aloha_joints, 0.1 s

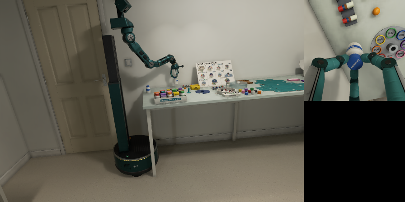R joints -22 30 76 12 -67 161, 564 218 986, 1 0 -100, -77 -64 -1, 28, tips 0 -21 152, 21 12 152, -18 10 152. Torso joints 824. Base. Camera 169 -1840 1396, 4 95 -31, 99 -7 -9
[-0.382, 0.518, 1.326, 0.212, -1.171, 2.817, 0.19, 0.000, -0.021, 0.152, 0.021, 0.012, 0.152, -0.018, 0.010, 0.152, 0.824, 0.000, 0.000, 0.000]

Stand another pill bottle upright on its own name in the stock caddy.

[-0.309, 0.405, 1.563, 0.285, -1.329, 2.726, 0.08, 0.000, -0.010, 0.147, 0.005, 0.003, 0.144, -0.003, 0.001, 0.144, 0.824, 0.000, 0.000, 0.000]
